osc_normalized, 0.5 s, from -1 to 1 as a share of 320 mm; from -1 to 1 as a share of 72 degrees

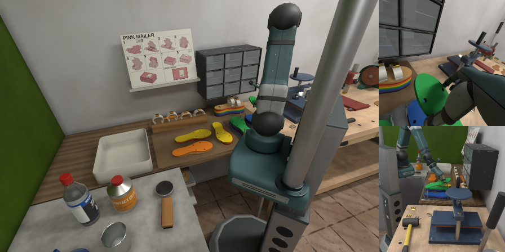R 179 -459 1065, 35 -10 -93, -26 -96 0, 51, tips 15 3 125, 15 92 126, 7 44 63. Base. Camera -6 635 1581, 46 -70 -54, -86 -51 -6

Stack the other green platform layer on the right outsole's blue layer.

[-0.001, -0.001, -0.139, 0.003, 0.004, 0.006, 0.25, 0.000, 0.000, 0.000, 0.000, 0.000, 0.000, 0.000, 0.000, 0.000, 0.000, 0.000, 0.000]
